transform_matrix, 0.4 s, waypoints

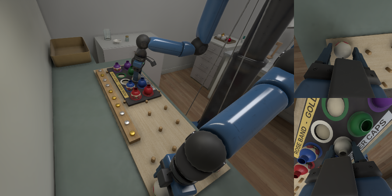R 372 -434 44, 7 -12 -99, -85 -52 0, 53. L 700 94 51, 21 -12 -97, -49 -87 0, 67. Base. Camera 836 130 511, -53 -53 -66, -74 67 7
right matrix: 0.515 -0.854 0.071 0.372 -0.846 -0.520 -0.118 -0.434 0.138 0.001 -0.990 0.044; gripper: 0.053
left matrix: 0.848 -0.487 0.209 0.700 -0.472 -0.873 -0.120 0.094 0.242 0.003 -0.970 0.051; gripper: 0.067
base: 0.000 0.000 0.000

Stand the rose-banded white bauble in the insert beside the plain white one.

right matrix: 0.515 -0.854 0.071 0.372 -0.846 -0.520 -0.117 -0.434 0.136 0.000 -0.991 0.044; gripper: 0.075
left matrix: 0.848 -0.487 0.210 0.700 -0.472 -0.873 -0.120 0.094 0.242 0.003 -0.970 0.052; gripper: 0.047
